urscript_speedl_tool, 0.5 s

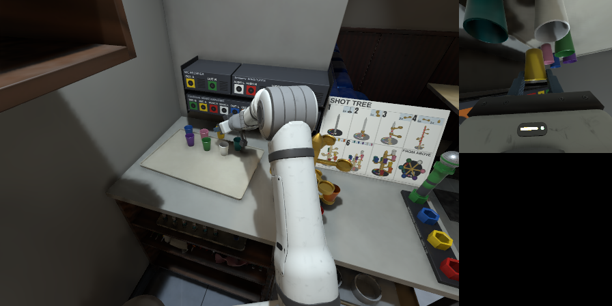R -41 511 809, -51 57 64, -78 0 -63, 42. Base. Head -6 39. Camera 621, 0 63 77, 100 0 0

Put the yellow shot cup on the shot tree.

speedl(in_tool([0.031, 0.078, -0.234, -0.35, 0.00, -0.25]), a=5)
rq_move(166)
set_base([0.000, 0.000, 0.000])
set_head([0.00, 0.00])
